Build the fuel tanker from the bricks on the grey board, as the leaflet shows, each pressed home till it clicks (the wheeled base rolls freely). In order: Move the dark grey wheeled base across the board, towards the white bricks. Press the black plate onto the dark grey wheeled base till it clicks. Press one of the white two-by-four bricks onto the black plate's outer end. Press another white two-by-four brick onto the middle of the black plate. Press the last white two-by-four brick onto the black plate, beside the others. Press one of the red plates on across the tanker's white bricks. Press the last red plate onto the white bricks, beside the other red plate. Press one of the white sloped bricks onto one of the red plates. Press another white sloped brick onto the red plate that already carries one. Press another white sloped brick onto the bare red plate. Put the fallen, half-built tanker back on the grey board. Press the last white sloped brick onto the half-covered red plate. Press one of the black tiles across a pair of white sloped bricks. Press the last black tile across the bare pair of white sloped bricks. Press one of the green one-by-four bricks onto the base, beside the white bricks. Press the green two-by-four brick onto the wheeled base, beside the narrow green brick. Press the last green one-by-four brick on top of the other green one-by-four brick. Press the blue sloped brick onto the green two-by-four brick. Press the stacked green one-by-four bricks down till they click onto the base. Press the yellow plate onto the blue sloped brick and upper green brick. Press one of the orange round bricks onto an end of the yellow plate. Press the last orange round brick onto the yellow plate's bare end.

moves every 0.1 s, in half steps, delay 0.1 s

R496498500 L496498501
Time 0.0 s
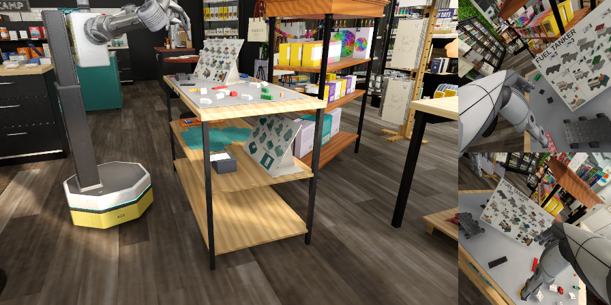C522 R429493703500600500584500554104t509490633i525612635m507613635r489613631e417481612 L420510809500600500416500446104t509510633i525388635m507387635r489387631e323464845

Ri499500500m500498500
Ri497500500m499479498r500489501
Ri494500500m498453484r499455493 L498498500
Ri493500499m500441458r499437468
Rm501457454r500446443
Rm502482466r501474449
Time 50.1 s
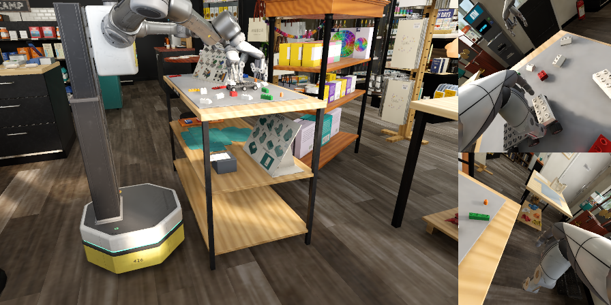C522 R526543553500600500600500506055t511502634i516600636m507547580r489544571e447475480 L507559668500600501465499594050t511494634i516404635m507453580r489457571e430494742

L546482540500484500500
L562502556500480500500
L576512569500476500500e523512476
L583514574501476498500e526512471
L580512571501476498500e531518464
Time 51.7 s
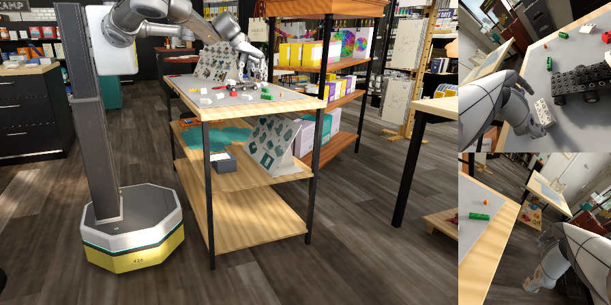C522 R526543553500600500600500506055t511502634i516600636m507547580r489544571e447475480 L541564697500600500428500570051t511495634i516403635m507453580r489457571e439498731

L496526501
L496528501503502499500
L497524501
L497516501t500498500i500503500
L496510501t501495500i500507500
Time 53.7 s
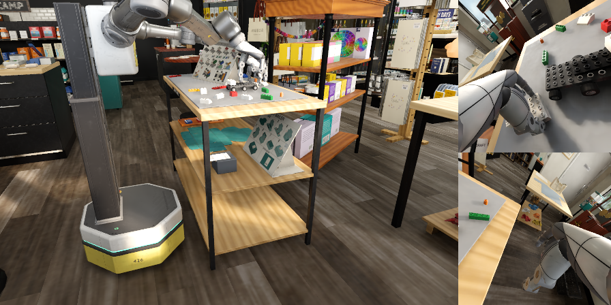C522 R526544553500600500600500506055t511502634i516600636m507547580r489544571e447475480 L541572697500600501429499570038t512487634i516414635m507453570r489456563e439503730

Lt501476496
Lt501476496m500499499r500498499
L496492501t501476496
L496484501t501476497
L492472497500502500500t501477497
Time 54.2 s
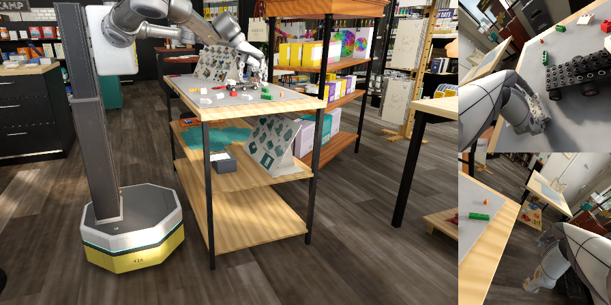C522 R526544553500600500600500506055t511502634i516600636m507547580r489544571e447475480 L541571697500600501429499570038t512487634i516414635m507452568r489453560e439503730

L488464492500506500500t501477496
L480454485500512500500t501476496e498474506
L471448478500516500500t501476496e499470508
L463444467500520500500t501476497e489472513
L453442457499520502500t501476497e486472516
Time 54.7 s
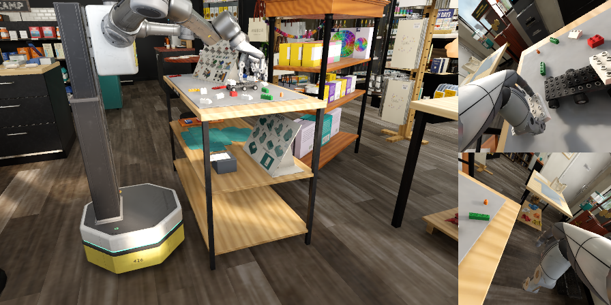C522 R526544553500600500600500506055t511502634i516600636m507547580r489544571e447475480 L536560693500600502436499577038t512487634i516414635m507452568r489453560e438497733

L441450449499520502500t501476497e488472517
L433468440499520502500t501476496e486480518
L433480440499520502500t501476496e487488513
L438492446499520502500t501476496e491498508
L446500453497522501500t501476497e497504503
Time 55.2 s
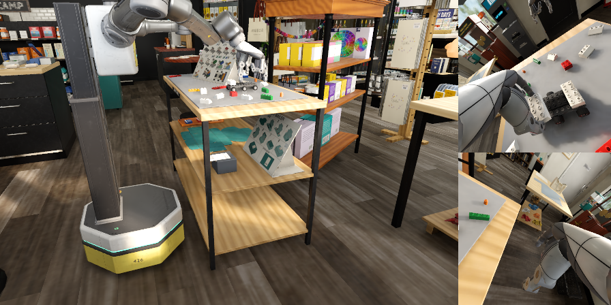C522 R526544553500600500600500506055t511502634i516600636m507547580r489544571e447475480 L522551680500600502450498586038t512487634i516414635m507452568r489453560e433490739

L456506460497522501500t501477497
L469510473499518502500t501477497
L482518486499514502500t501476496
L491516495499510502500t501476496
Lt501476496i503523496
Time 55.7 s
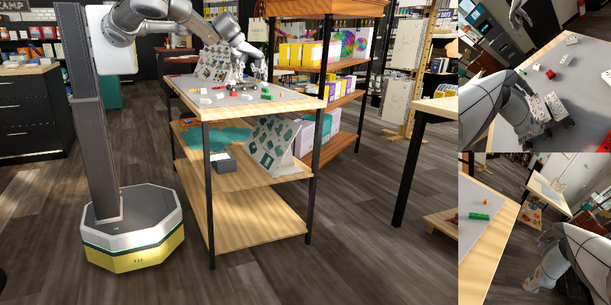C522 R526544553500600500600500506055t511502634i516600636m507547580r489544571e447474480 L513554670500600502466499594038t512487634i516414635m507452568r489453560e432491739

Lt501477497
Lt500477497
Lt500477497
L499502502499498497500t500477497
L501508503t500477497
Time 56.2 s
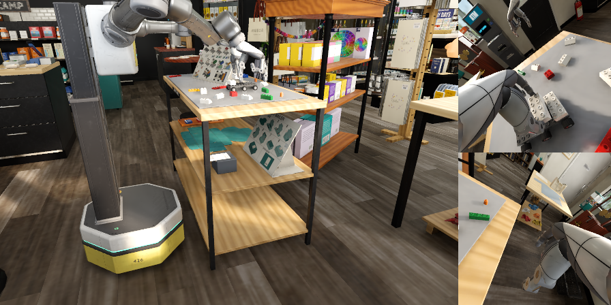C522 R526544553500600500600500506055t511502634i516600636m507547580r489544571e447474480 L513554670500600501467499594038t512487634i517414635m507452568r489453560e433492739

L501516504497498497500t501477497
L499520504t501477497
L497518501t501477497
L496512499t501477497
L494508500t501477497
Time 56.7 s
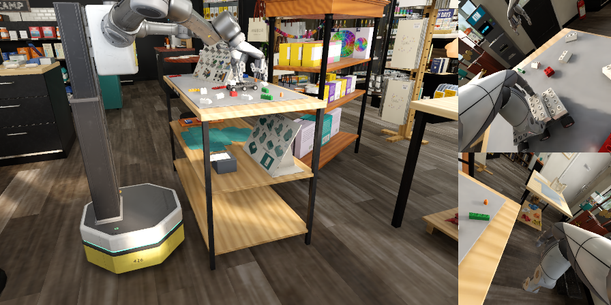C522 R526544553500600500600500506055t511502634i516600636m507547580r489544571e447474480 L513559671501600500466501594038t512487634i517414635m507452568r489453560e432495740

L494506500t501477497
L496504501t501477497
L496502501t501477497
L497502501t501477497
L497502501t501477497
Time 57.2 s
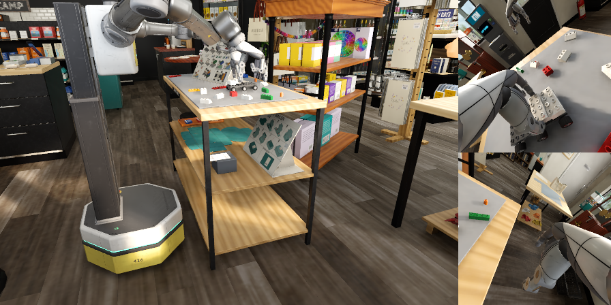C522 R526544553500600500600500506055t511502634i516600636m507547580r489544571e447474480 L513561670501600500466501594038t512487634i517414635m507452568r489453560e432496740

L497504501t501477497
L497504501t501476497
Lt501477497
L497504501t501476497
Lt501476497
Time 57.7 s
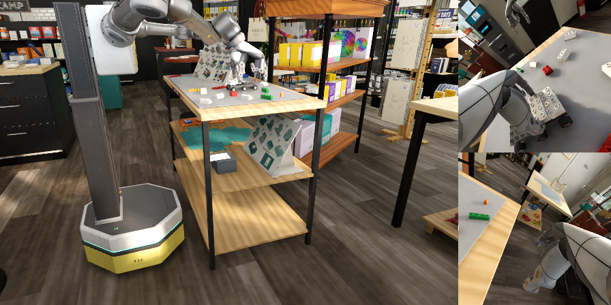C522 R526543553500600500600500506055t511502634i516600636m507547580r489544571e447474480 L513561670501600500466501594038t512487634i517414635m507452568r489453560e432497739

Lt501476497
Lt501476497
L495502503t502476497
L495498503t502476497
L497496501t502477497
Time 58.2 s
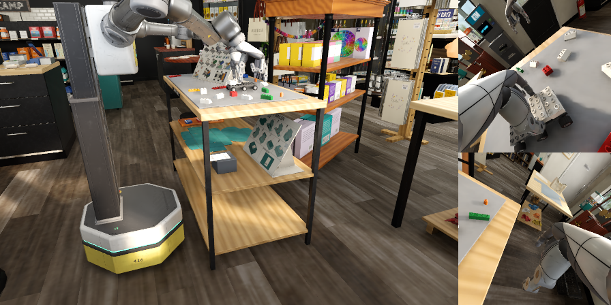C522 R526544553500600500600500506055t511502634i516600636m507547580r489544571e447475480 L513561670501600500466500594038t512487634i517414635m507452568r489453560e432497740

L499494502499498502500t502477497
L497496501t502476497
Lt502476497i501523496
L496500501t502476497
L497502501t502476496
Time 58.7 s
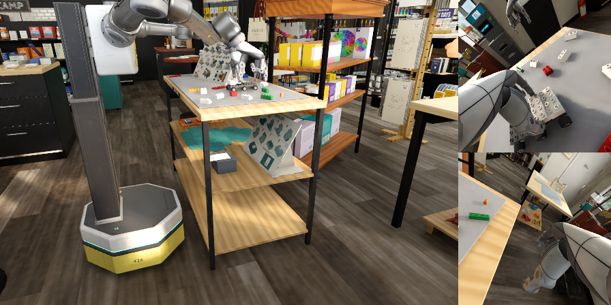C522 R526544553500600500600500506055t511502634i516600636m507547580r489544571e447474480 L513561671500600500465500594038t512487634i516414635m507452568r489453560e432497740

L497504501t502476497
L497504501t502476497
L497506501t502476497
Lt502476497
Lt502476497
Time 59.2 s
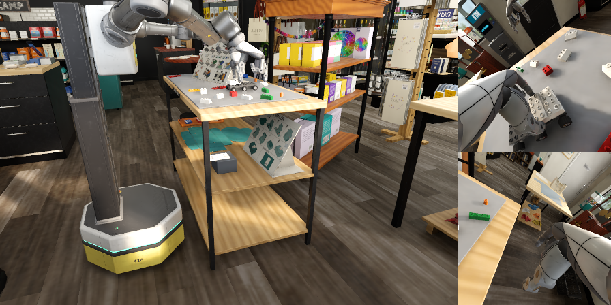C522 R526543553500600500600500506055t511502634i516600636m507547580r489544571e447474480 L513562670501600500465500594038t512487634i516414635m507452568r489453560e432497739

Lt502476497
Lt502476497
Lt502476497
L497508501t503467494i504531493
L497514501t503465493i504533492
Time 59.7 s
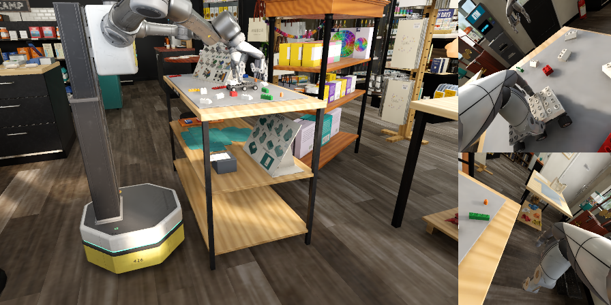C522 R526544553500600500600500506055t511502634i516600636m507547580r489544571e447475480 L513562671501600500465500594038t512487634i516414635m507452568r489453560e432497739

L496520501t503465493
L495524503t503465493i503533492e506508494
L495524503t503464492
Lt503465493i503534492
Lt503465493
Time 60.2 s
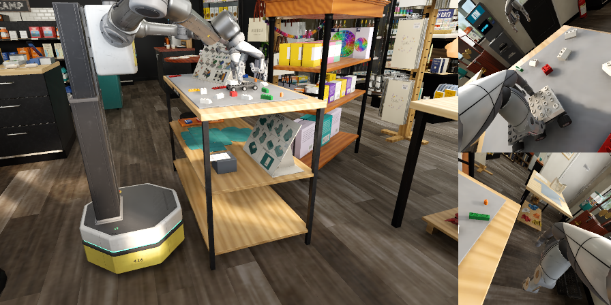C522 R525543553500600500600500506055t511502634i516600636m507547580r489544571e447475480 L513563670501600500465500594038t512487634i517414635m507452568r489453560e432497739

Lt503465493
Lt503465493
Lt503465493
Lt503465493
Lt503465493
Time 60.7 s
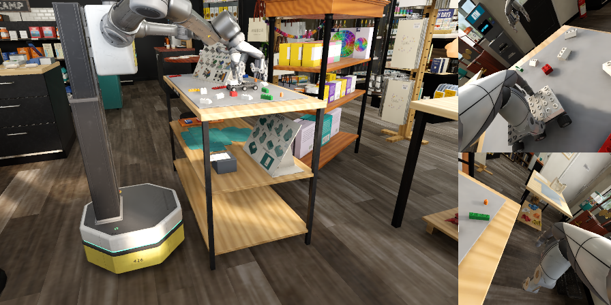C522 R526543553500600500600500506055t511502634i516600636m507547580r489544571e447475481 L513563670501600500465500594038t512487634i516414635m507452568r489453560e432497739

Lt503465493
R497498508500496500500t501502500i500497500 L496518501t503465493
R494500519500488500500t500507500i500494500r500500499 L496512501t503465493
R489504534500478500500t500501500i500499500r500499500 L497506501t501482498i502517498
R485506546500470500500t500504500i500497500r500499500 L497502501t500499500i500501500
R481506559500466500500t500498500i500501500r500500501 L496500501t500501500i500499500
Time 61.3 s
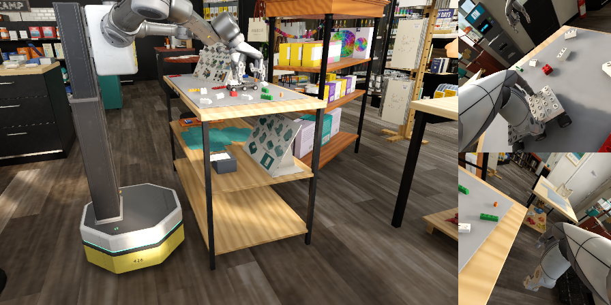C522 R524544558500600500598500518050t511506634i516596636m507547580r489543571e448475481 L513563670501600500465500594039t512488634i517414635m507452568r489453560e432497739

R474506572500464500500r500501500 L496498501
R469508587500462500500 Lt500500499
R466512598500464500500i500501500 Lt500501500i500499500
R463514606501464498500 L497498501t499504500i500495500m500500501
R461514611503464499500e561538545 Lt499506500i500491500m500501506r500502505
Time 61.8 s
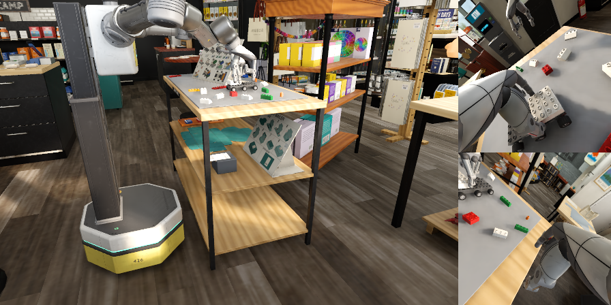C522 R517547579500600499587501549051t511505634i516597636m507547580r489544571e456482486 L513562670500600500465500594043t512491633i516411635m507452568r489453560e432497739

R459514611502464501500 L497496501t499504500i500493500r500503507
R455514610500464500500 Lt500501500i500497500m500500506r500503507
R450514608500464500500 Lm500500506r500501506
R442514605502464501500 Lm500500506
R437516601502464501500e552532572 L496490501r500500503
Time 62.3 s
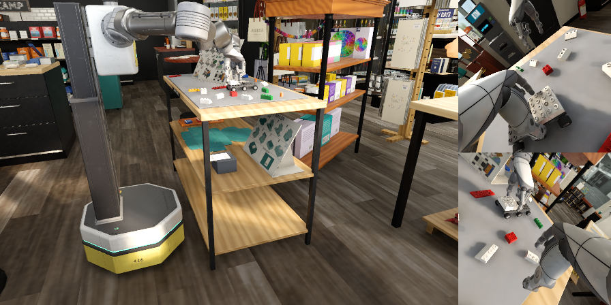C522 R506552609500600499566500575051t511505634i516597636m507547580r489544571e473492500 L513562671500600500465500594050t511494634i516404635m507453577r489457569e432497739

R432514598500464500500 L496476501
R425514593500464500500 L491466508500498500500
R422516590502464501500 L484462518
R421516588502464501500 L469468536500496500500
R424514584502464501500 L453482558500494500500
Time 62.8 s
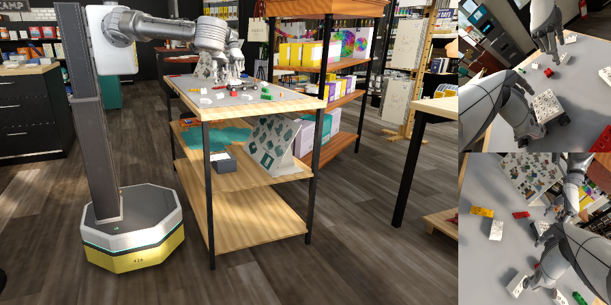C522 R489556632500600499540501592051t511505634i516597636m507547580r489544571e485501520 L511556672500600500464500593050t511494634i516404635m507453580r489457571e430493741

R427512579500464500500e527518583 L439494577500494500500e436488555
R434510573500464500500e524506582 L430498591500496500500e422486558
R446510560502464501500e517500569 L426498596500496500500e415488558
R455512548502464501500 L424498597499494502500e412490551
R468516532502468501500 L424498597499494502500e407486545
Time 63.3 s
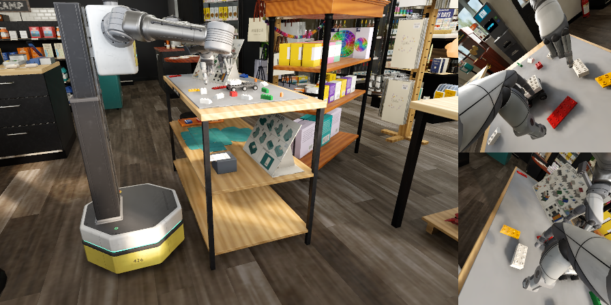C522 R470560654500600499504501600051t511505634i516597636m507547580r489544571e492505542 L494554696501600500459501591050t511494634i516404635m507453580r489457571e411489757

R482520515502474501500 L421498598499494502500
R494518504502484501500 L421498598501494503500
R496508499 L424498597501494503500
R499502497 L424500597499494502500
R499500497500500500500 L423498599499494502500e418480513
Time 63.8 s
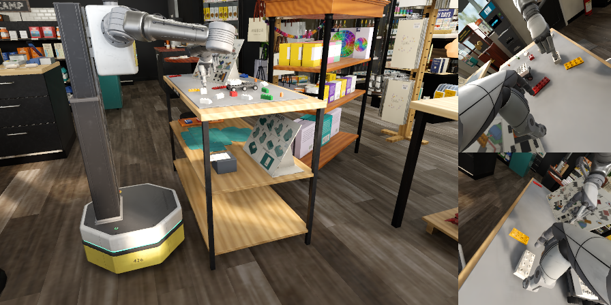C522 R467564658500600500487500599051t511505634i516597636m507547580r489544571e493505547 L473554722501600500454501589050t511494634i516404635m507453580r489457571e384484767

L423498599e426476507
L424498597502496501500e430472502
L424498597502494501500
L424496597499494502500
L424498597499494502500
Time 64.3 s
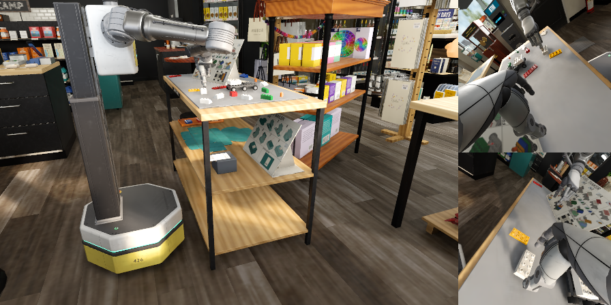C522 R467564658500600500487500599051t511505634i516597636m507547580r489544571e493505547 L453554749501600500449501586050t511494634i516404635m507453580r489457571e361477769

L424498597501494503500
L424498597502494501500
L424498597502494501500
R499498497 L424498597499494502500
L424498595499494502500
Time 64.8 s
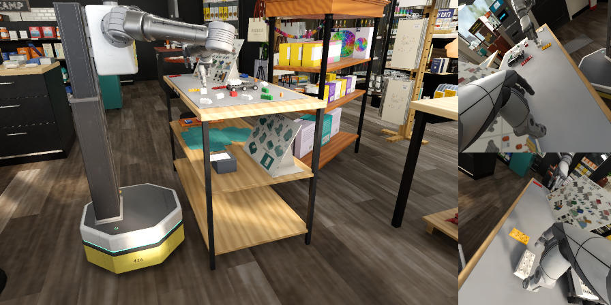C522 R467564658500600500487500599051t511505634i516597636m507547580r489544571e493505547 L432553776501600500445501583050t511494634i516404635m507453580r489457571e347472767

L424498597501494503500
L424496597502494501500
L424496595502494501500
L425498593501494503500
L431498589501496503500e527524509
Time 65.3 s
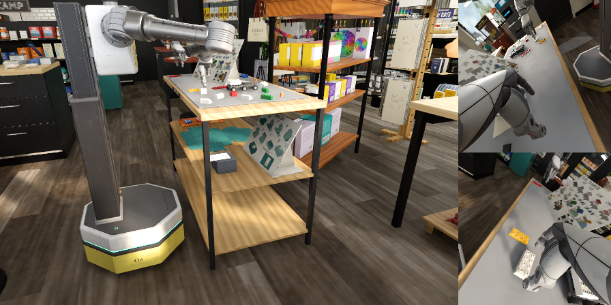C522 R467564658500600500487500599051t511505634i516597636m507547580r489544571e493505547 L412553803501600500440501580050t511494634i516404635m507453580r489457571e344472766

L436498580501496503500e532528511
L446500567501494503500e534532511
L455504555501494503500e535534507
L468510538502494501500
L483516520
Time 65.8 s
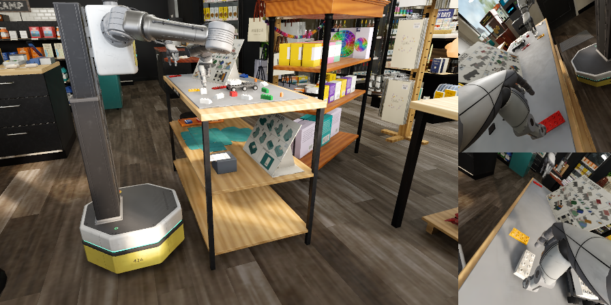C522 R467564658500600500487500599051t511505634i516597636m507547580r489544571e493505547 L397554822501600499436501577050t511494634i516404635m507453580r489457571e350479768

L492516506501498503500
L498508499
hold
hold
R499498497
hold
